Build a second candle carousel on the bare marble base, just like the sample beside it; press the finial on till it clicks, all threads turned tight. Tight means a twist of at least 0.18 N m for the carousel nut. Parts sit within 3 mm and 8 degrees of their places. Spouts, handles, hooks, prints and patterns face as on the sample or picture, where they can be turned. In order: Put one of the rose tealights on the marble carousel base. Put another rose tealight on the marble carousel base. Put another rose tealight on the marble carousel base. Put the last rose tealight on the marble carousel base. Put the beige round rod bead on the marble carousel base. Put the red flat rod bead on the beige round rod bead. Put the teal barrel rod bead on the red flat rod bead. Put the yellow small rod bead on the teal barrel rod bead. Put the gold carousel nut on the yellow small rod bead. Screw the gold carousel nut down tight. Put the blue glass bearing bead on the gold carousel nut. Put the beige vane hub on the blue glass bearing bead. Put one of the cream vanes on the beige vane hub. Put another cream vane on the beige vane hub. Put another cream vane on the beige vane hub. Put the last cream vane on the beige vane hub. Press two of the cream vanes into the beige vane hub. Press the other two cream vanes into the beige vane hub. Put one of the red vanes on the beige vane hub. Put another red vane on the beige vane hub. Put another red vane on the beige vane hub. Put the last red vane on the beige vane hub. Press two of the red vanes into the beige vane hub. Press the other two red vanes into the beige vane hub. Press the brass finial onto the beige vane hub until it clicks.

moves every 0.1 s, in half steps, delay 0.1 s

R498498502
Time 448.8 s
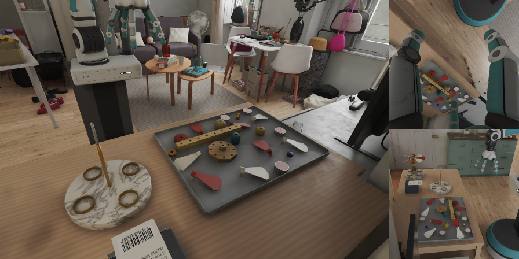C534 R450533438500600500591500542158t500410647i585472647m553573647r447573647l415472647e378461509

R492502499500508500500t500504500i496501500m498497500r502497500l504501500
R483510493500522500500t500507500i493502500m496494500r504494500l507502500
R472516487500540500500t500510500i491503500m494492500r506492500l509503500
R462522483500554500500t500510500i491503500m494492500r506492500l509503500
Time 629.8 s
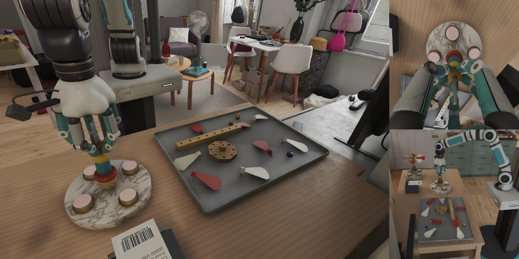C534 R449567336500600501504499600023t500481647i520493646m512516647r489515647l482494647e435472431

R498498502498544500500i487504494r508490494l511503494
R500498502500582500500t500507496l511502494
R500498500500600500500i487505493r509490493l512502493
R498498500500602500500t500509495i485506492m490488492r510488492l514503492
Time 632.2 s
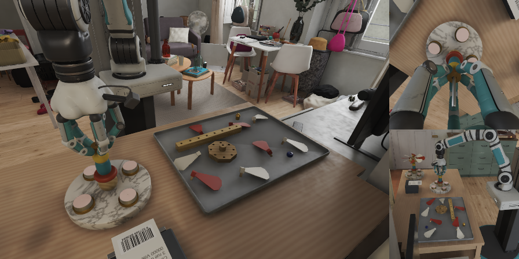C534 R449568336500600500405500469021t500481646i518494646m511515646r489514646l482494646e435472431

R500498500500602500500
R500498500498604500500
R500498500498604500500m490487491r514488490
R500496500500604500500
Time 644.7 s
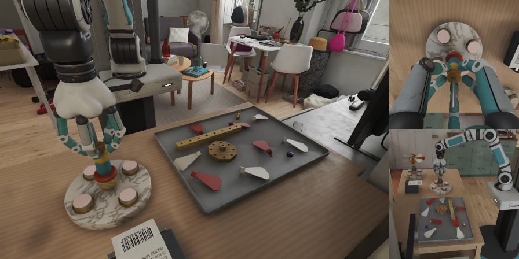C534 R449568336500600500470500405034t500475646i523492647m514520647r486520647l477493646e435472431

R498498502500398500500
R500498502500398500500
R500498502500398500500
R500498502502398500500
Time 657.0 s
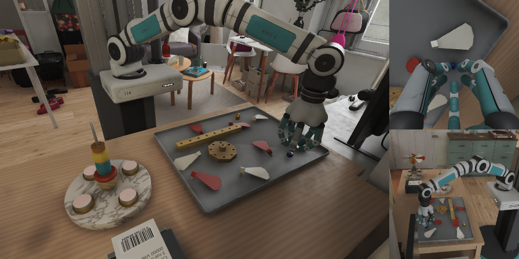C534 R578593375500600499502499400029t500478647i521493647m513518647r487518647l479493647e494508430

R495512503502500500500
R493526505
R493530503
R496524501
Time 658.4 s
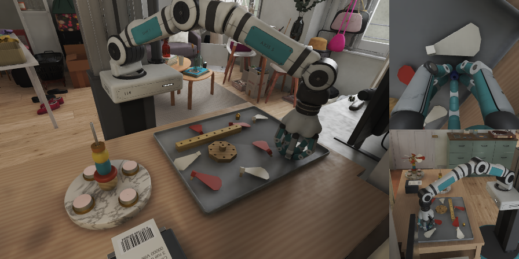C534 R577602375500600500502500400021t500482647i518494647m511515647r489515647l482494647e495511429

Rt500505500i495502500m497495500r503496500l505502500
Rt500502498i497501498m498497498r502497498l503501498
Rt500505496i493502495m496494495r504494495l507502495
Rt500508495i490503493m493491493r507490493l511503493
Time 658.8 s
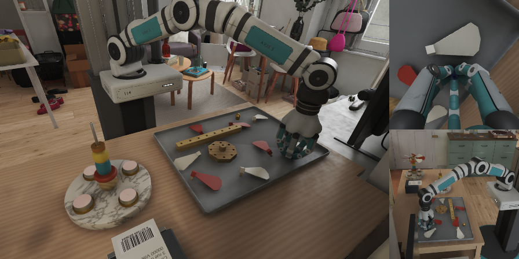C534 R577601375500600500502500400015t500485647i515495647m509513647r491513647l485495647e495511429

R496486501i489503494
R496462501t500508496i490503494m493491494
R496440499
R492432499m494491494
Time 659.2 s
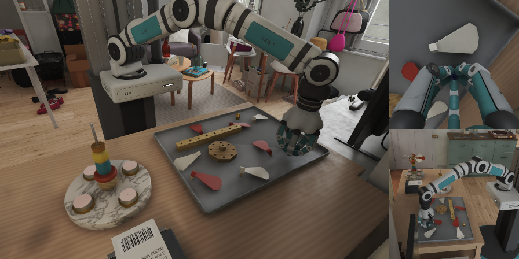C534 R577597375500600500502500400014t500485646i514495646m508512646r491512646l486495646e494509430

R475434494
R447436487
R426440479
R411448475
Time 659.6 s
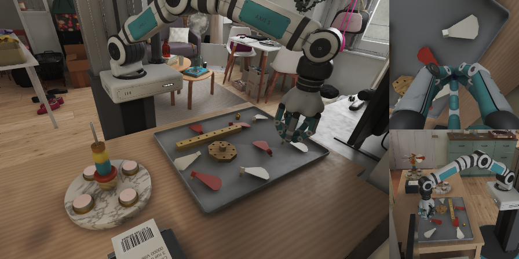C534 R567581372500600500502500400014t500485646i514496646m509512646r491512646l486495646e486497431

R405454472
R403456472
R403458472
R403458473
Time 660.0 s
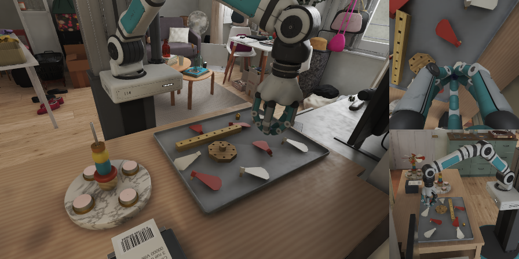C534 R547572366501600500502500400014t500485646i514496646m509512646r491512646l486495646e473484433

R403456473
R403456472
R404458470
R404458470
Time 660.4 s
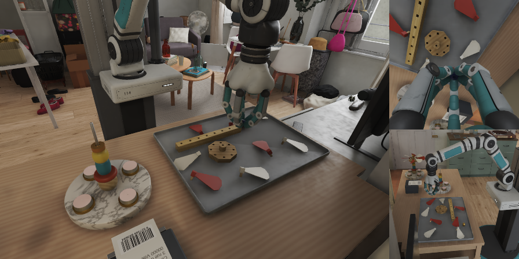C534 R528564360501600500502500400014t500485646i514496646m509512646r491512646l486495646e463478434

R403456472
R403458472
R403458472
R404458470i491503495r507491493
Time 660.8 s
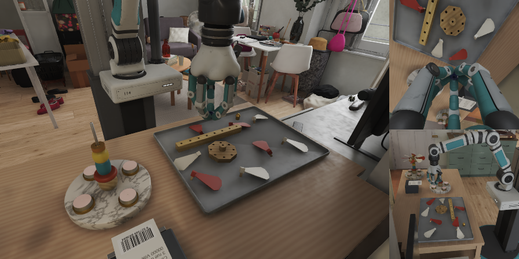C534 R507555354500600500502500400014t500485646i514496646m509512646r491512646l486495646e453472437

R403460472
R403464472
R401466471
R399468471
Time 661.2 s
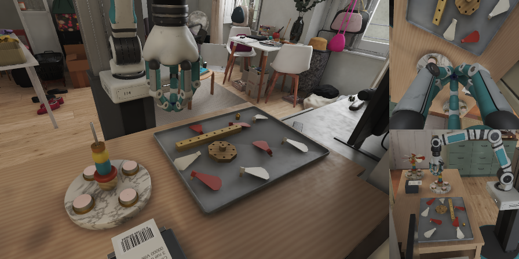C534 R486547347500600500502500400013t500485646i514495646m509512646r492512645l486495646e445469439

R399474471
R397480471
R399490471
R403506472
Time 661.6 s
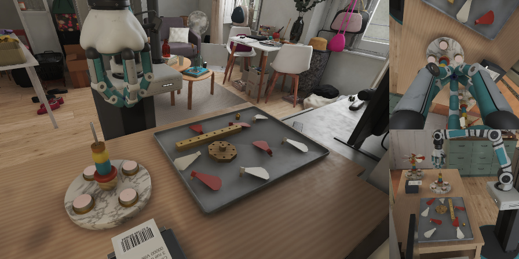C534 R464542340501600500502500400013t500485646i514495646m509512646r492512645l486495646e438469438

R422522479
R449532487
R474528496
R490514500
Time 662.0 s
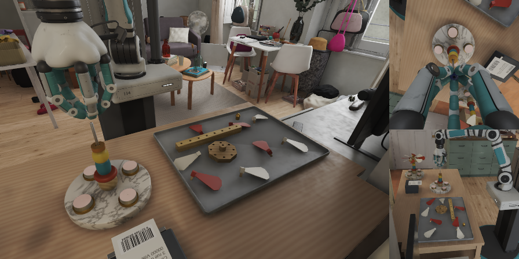C534 R449548336500600500502500400013t500485646i514495646m509512646r492512645l486495646e434469435

Rt500508495i491502495r507492494l509504495
hold
hold
hold
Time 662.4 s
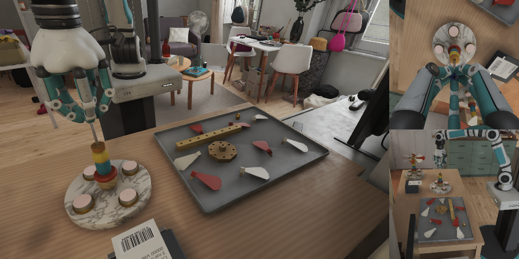C534 R449548336500600500502500400013t500485646i514495646m509512646r492512646l486496646e434469435

hold
R502498502
hold
hold
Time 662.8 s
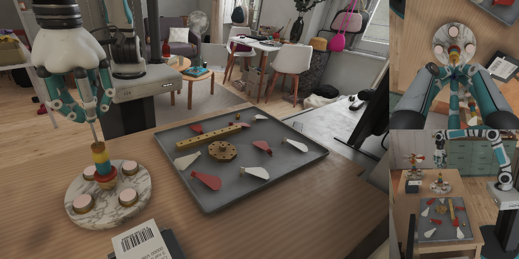C534 R449548336500600500502500400013t500485646i514495646m509512646r492512646l486496646e434469435

hold
R498502502
R498506502i491504495m493491494r506491494l510502495
R498508502
R498510502
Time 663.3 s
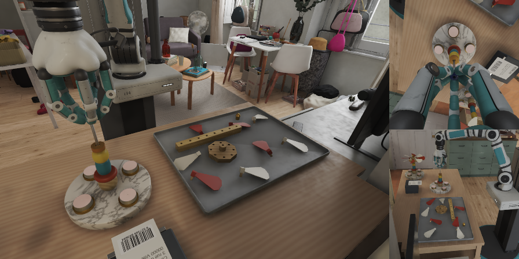C534 R449549336500600500502500400013t500485646i514495646m509512646r492512646l486496646e434470435

R497510504
R498510502
R498510502
R498510502
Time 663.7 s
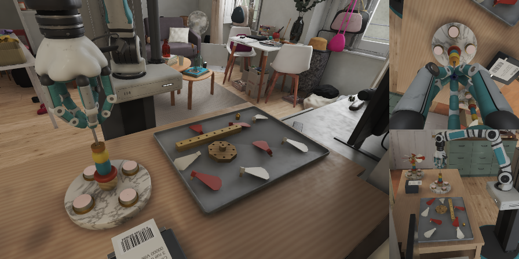C534 R449552336500600500502500400013t500485646i514496646m509512646r492512645l486495646e434470435

R498510502
R498510502
R498508502
R498508502
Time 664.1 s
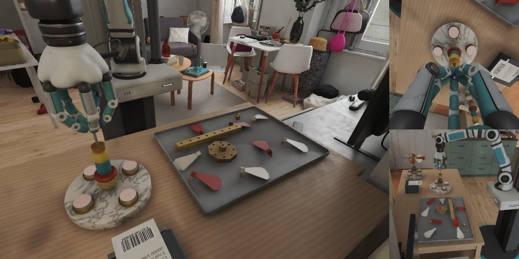C534 R449554336500600500502500400013t500485646i514496646m509512646r492512645l486495646e434470435

R498510502
R498512502
R498510502i490502495r506492495l509504495
R498510502
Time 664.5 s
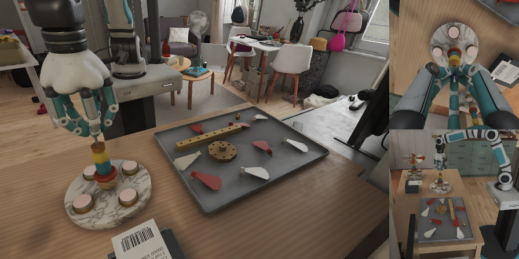C534 R449557336500600500502500400013t500485646i514496646m509512646r492512645l486495646e434470434

R498510502
R498510502
R498510502
R498510502
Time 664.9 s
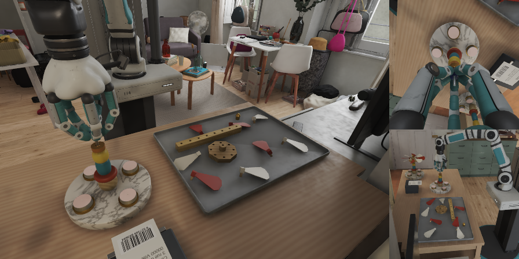C534 R449559336500600500502500400014t500485646i514495646m509512646r492512646l486496646e434470434

R498510502
R498510502
R498510502
R498510502
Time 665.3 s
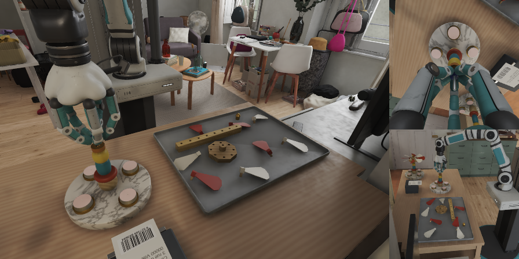C534 R449562336500600500502500400014t500485646i514495646m509512646r492512646l486496646e434471433

R498510502
R498510502i491503495l509502495
R498508502
hold
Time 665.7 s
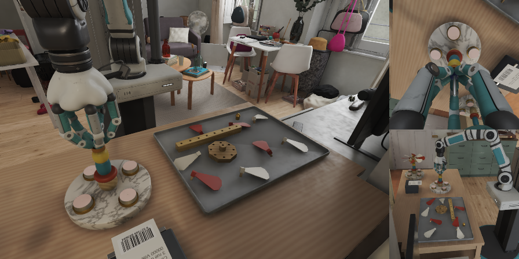C534 R449564336500600500502500400014t500485646i514495646m509512646r492512646l486495646e434471432

hold
Rt500506497i492503496m494492495r505493496l508502496
Rt500503499i497501498m497496498r502497498l503501498
Rt500499500i500499500m501500500r500500499l499500500
Rr500501500
Ri501500500m500501500r500501500l499500500
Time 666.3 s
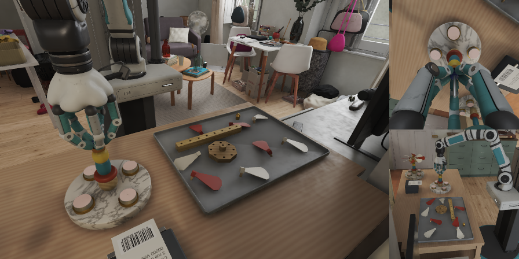C534 R449564336500600500502500400016t500484646i516495646m510513647r491513646l485495646e434471432

Rt500499500r499501500
Rt500498500i502500500m501502500r498502500l498499500
Rt500494500i506498500m504506499r496505500l494498500
Rt500494500i507497500m504506499r496505500l493498500
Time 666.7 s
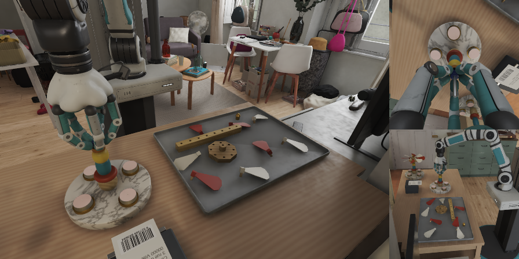C534 R449564336500600500502500400020t500482646i517495646m511514647r490515646l484495646e434471432

Rt500495500i505498500m503504500
Rr498502501l497499501
hold
hold
R500478500
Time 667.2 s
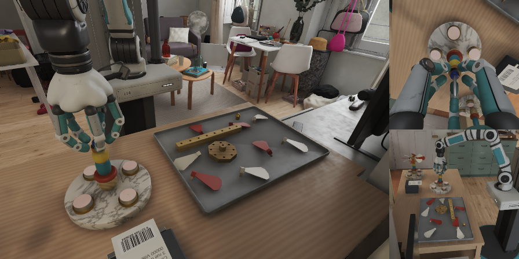C534 R449564336500600500502500400032t500476646i523493646m514519646r486519647l477493647e434471432

R500452500
R500432502
R499428504
R511436508
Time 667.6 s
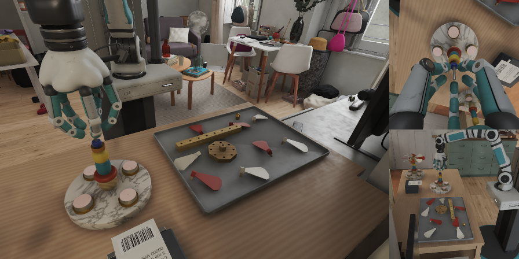C534 R449553336500600500502500400032t500476646i523492646m514519646r486519647l477493647e434470434

R526450515
R550472527
R571488538
R581506546
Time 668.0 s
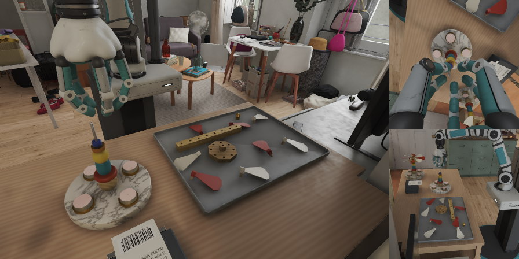C534 R457545340500600500502500400032t500476646i523492646m514519646r486519647l477493647e435468438

R585520549
R585532549
R583538549
R579542548
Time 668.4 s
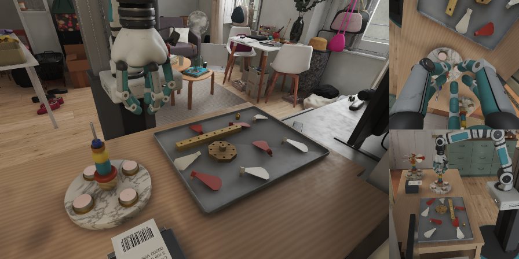C534 R476550351499600500502500400032t500476646i523492646m514519646r486519647l477493647e439467443

R577546546
R576550545
R576552545
R574554543500498498500
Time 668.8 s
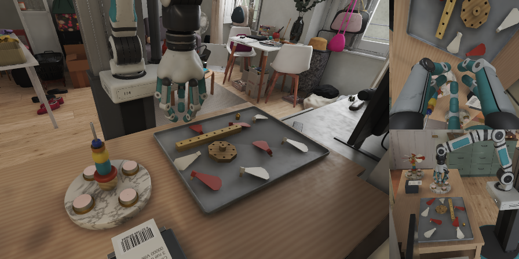C534 R496563362499600500502500400032t500476646i523492646m514519646r486519647l477493647e446468444

R572556543
R570558540
R570562540
R567564538
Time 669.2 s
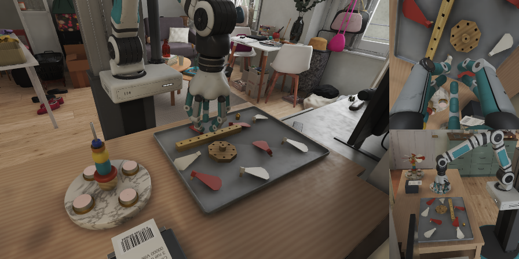C534 R513576371500600500502500400032t500476646i523492646m514519646r486519647l477493647e454470442

R559564532
R543560521
R524550512
R507528505
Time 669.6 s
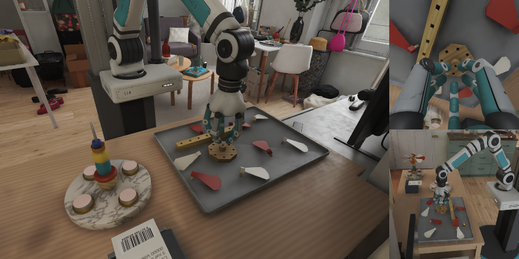C534 R523589376499600500503500400032t500476646i523492646m514519646r486519647l477493647e460474440

R499508504
hold
hold
hold
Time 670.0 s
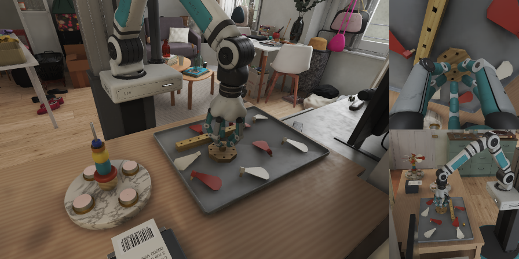C534 R523591377500600500503500400032t500476646i523492646m514519646r486519647l477493647e462475439

hold
R496498499
R496498497
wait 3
R498510502
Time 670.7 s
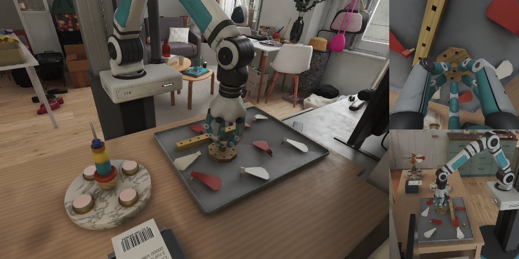C534 R523591376500600500503500400032t500476646i523492646m514519646r486519647l477493647e462475438

R498522502
R498526500
R498522500
R498512502
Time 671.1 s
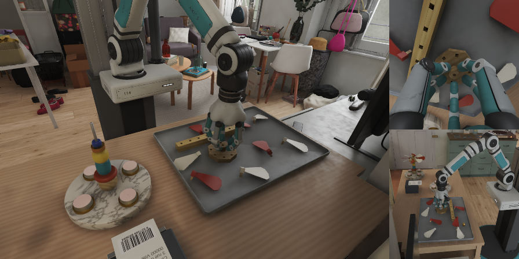C534 R523595376500600500503500400032t500476646i523492646m514519646r486519647l477493647e463477437

hold
hold
hold
Rt500501501i499500501m499500501r501498500l502501500
Rt500504501i496501501m497497501r503496500l505502500
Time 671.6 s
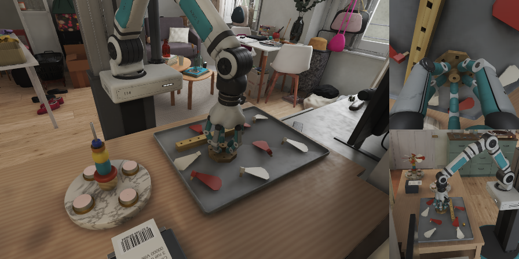C534 R523597376500600500503500400032t500476646i523492647m514519646r486519647l478493647e464477437

Rt500507500i492503500m495494500r503496500l505502500
Ri494502500m497495500r503495500l506501500
Rt500506500i494502500m496495500r503495500l506501500
Rt500501500i498501499m499498499r501499499l502500499
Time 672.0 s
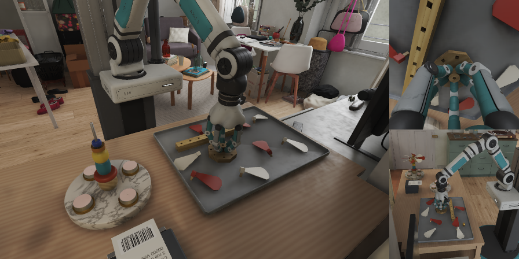C534 R523597376500600500503500400021t500483647i517494647m511515647r489515647l483494647e464477437

Rt500504498i493502496m496494496r504495496l506502496
Rt500508495i488504493m492489492r507490493l511504493
R496494499t500510493i486505491m491487490r509487491l514505491
R496474499t500508495i489504493m493489493r507490493l511504493
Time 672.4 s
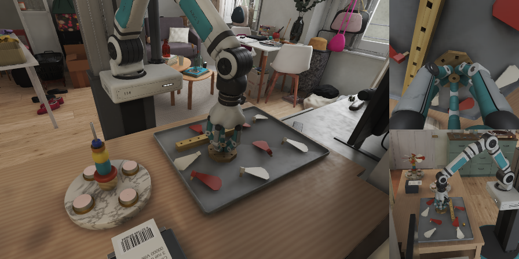C534 R523597376500600500503500400017t500484646i515495646m509514646r490514646l485495646e464477437

R496450499t500506496i492503495m495492495r505492495l508503495
R487434494500504500500t500506497
R472426485500508500500t500507497i491503495m495491495l509504495
R449426475500508500500t500508496i490504494m494490494r506491494l511504494
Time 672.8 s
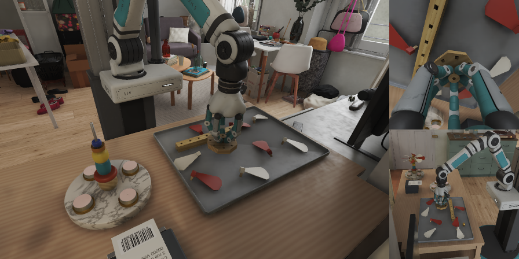C534 R521584375500600500500500400017t500484646i515495646m509513646r490514646l485495646e459473440

R433430466500510500500t500509495i488505493m493489493r507489493l512505493
R425434461500510500500t500510495l513505493
R422438458500510500500m492488492
R422438460500510502500
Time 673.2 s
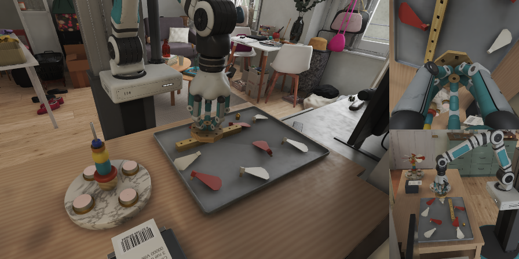C534 R505569366501600500492500400017t500484646i515495646m509513646r490513646l485495646e449469443

R422438460500510502500r507488493
R422438460498510500500
R422438458498510500500
R422440460500510502500
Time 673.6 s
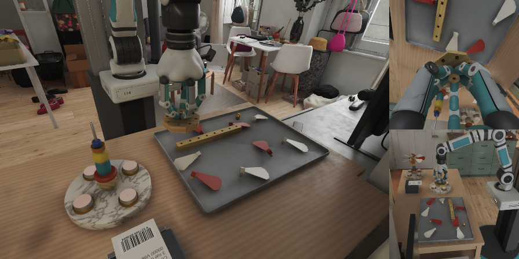C534 R488556357501600499485499401017t500484646i515495646m509513646r490513646l485495646e443467445

R422440458500510502500
R420442458500510500500
R418444460500510500500
R416450457498510502500
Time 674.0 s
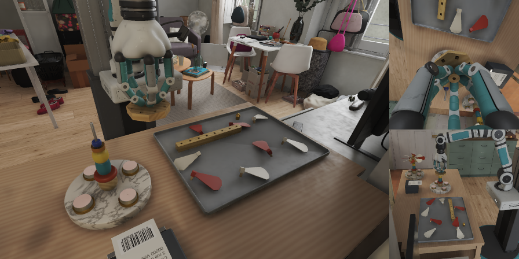C534 R473545349501600499478500402017t500484646i515495646m509513646r490513646l485495646e439466444

R416460457498510502500
R420482458500510500500
R425502461500508500500
R446520473500506500500
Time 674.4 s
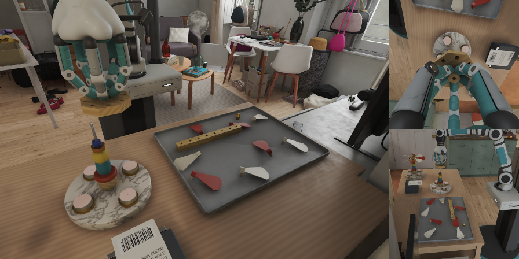C534 R455538339501600499471499404017t500484646i515495646m509513646r490513646l485495646e435467440

R466528486498506502500
R484520497
R496506501
R500498502500500500500
